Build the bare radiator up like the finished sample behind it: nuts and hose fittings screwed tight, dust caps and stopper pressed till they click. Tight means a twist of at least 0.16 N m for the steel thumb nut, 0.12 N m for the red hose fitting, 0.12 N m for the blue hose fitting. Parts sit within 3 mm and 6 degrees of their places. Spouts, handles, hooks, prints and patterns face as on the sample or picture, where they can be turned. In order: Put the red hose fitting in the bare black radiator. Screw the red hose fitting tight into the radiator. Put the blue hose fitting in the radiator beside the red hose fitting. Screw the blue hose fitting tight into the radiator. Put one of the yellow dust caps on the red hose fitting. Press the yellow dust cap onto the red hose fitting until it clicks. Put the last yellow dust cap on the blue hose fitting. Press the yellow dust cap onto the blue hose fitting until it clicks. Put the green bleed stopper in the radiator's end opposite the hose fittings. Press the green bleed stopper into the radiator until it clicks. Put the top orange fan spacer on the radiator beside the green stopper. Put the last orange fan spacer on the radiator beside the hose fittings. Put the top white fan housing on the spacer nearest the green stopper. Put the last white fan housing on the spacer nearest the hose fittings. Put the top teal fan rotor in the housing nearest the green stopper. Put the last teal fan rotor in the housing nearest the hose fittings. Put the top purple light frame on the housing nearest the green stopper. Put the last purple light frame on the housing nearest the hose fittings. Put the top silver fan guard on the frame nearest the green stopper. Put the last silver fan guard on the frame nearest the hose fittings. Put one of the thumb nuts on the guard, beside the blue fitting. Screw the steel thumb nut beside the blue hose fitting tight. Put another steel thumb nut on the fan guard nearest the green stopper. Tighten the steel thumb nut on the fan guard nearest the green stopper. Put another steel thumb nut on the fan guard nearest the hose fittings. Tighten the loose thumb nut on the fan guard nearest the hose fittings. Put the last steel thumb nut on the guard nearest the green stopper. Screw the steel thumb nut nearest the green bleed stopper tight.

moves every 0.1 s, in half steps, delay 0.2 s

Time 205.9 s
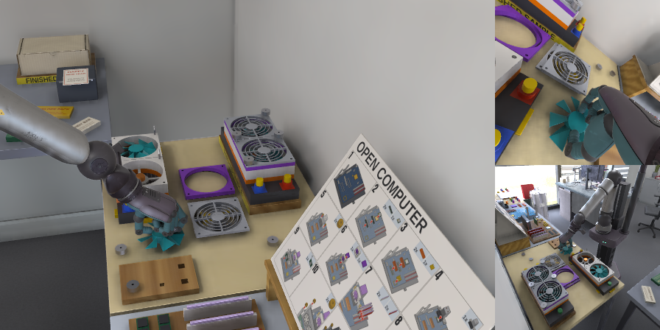C533 R460705497500600500599500512020t517522607i517570608m506543570r490540561l479539556e366596474

R466412577500496500500m500501498r499501499l500501498
R456438606
R449460623500496500500
R447476630m500500499r500501499e493502533
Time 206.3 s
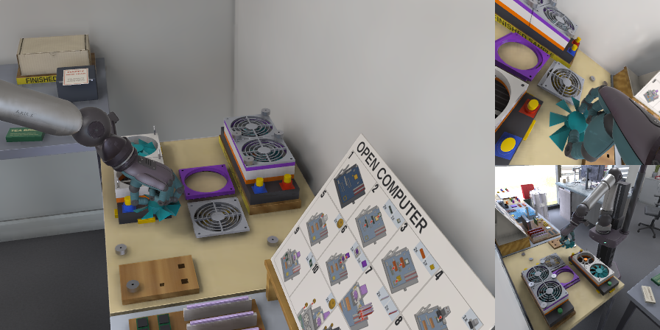C533 R458687504500600500599500513020t517522607i517570608m506544566r490540559l479540553e359594465

R446486632500496500500
R448502625
R452522611500496500500
R463538585
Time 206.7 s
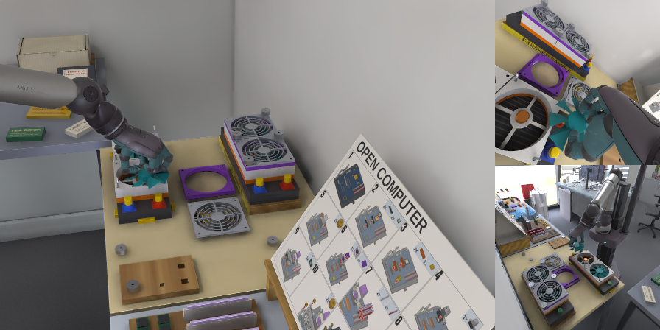C533 R451682522500600500599500515020t517522607i517570608m506544565r490542558l478541552e358595468

R478546553
R489538524
hold
R499508498
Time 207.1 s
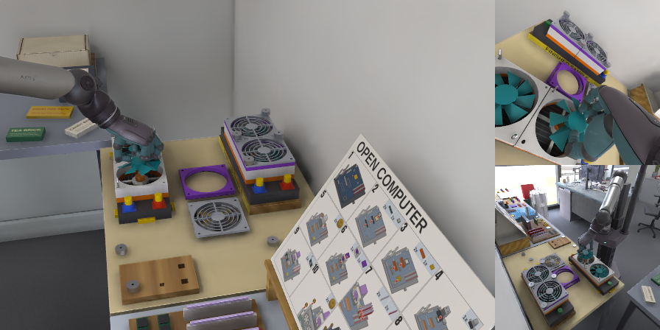C533 R443685539500600499599500517020t517522607i517570608m506544565r490542557l478541552e358597478

hold
hold
hold
R500502497504500502500
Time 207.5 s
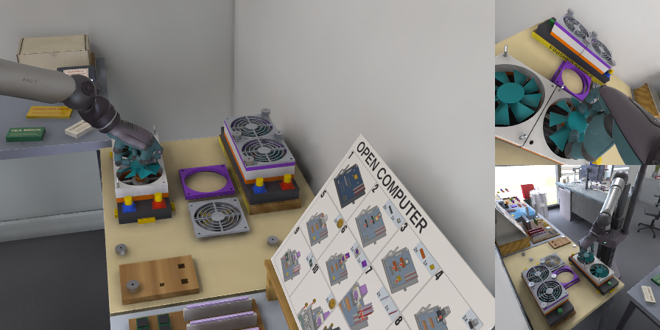C533 R443689541500600500599500517020t517522607i517570608m506544565r490542557l478541552e358597481

R500506497508500501500
R500510497511500501500
R499514496513500500500
R499518498510500500500
R498524497
